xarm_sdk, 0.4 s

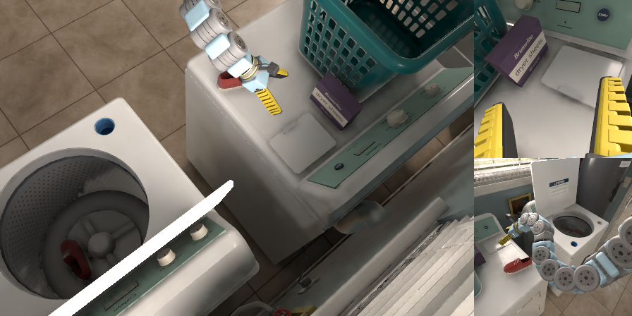R 714 41 1078, 65 39 -65, 51 -86 0, 92. Base. Camera 934 -570 2139, -16 33 -93, 75 65 10
arm.set_servo_cartesian([713.7, 41.4, 1077.6, 179.6, -49.3, 31.0])
arm.set_gripper_position(849)
base.move(0.0, 0.0, 0.0)

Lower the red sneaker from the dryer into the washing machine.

arm.set_servo_cartesian([713.7, 41.1, 1077.7, 179.7, -49.4, 31.0])
base.move(-20.1, -114.4, 9.9)
